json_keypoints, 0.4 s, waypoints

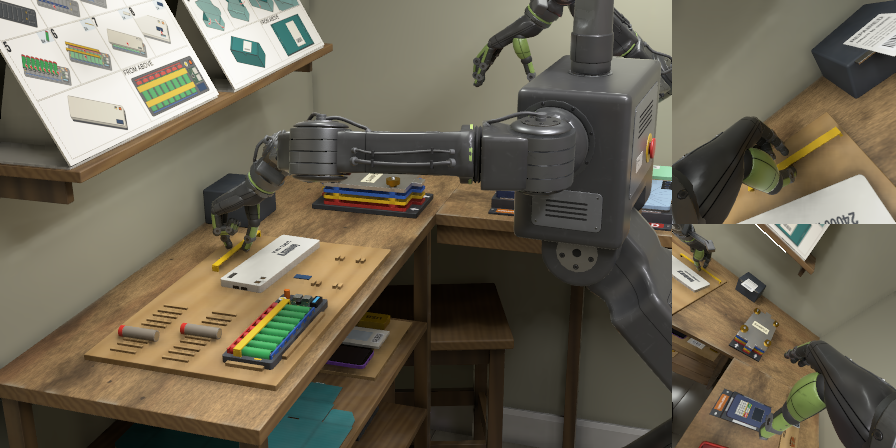R 268 -381 266, 0 0 -100, 100 0 0, 96, tips 15 -12 123, 21 106 124, 4 106 125, -13 107 122, -28 104 102. L 646 74 30, 5 1 -100, -99 -9 -5, 9, tips 15 -30 124, 15 -64 125, 6 -44 74, -10 -40 66, -22 -39 59. Base. Camera -307 1585 721, 41 -84 -35, -90 -43 -3
{"right": {"points": [267.9, -381.3, 386.2, 209.6, -381.0, 266.4, 325.6, -381.0, 266.1], "thumb": [14.9, -12.0, 123.1], "index": [21.1, 105.6, 124.2], "middle": [3.9, 106.3, 125.3], "ring": [-12.5, 106.7, 121.6], "little": [-28.2, 104.4, 102.2]}, "left": {"points": [639.5, 73.0, 149.5, 631.0, 72.4, 28.9, 660.1, 74.9, 30.4], "thumb": [15.3, -29.6, 124.2], "index": [15.5, -64.0, 125.3], "middle": [6.3, -43.6, 74.5], "ring": [-9.8, -40.2, 65.8], "little": [-21.7, -39.0, 59.3]}, "base": [0.0, 0.0, 0.000]}

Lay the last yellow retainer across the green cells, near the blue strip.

{"right": {"points": [267.9, -381.4, 386.2, 209.7, -381.2, 266.3, 325.7, -381.2, 266.1]}, "left": {"points": [639.3, 72.4, 147.4, 633.8, 72.2, 26.9, 657.3, 74.2, 28.2], "thumb": [15.3, -33.6, 124.2], "index": [15.5, -60.0, 125.3], "middle": [6.2, -43.3, 74.4], "ring": [-9.8, -40.1, 65.8], "little": [-21.4, -39.0, 58.5]}}
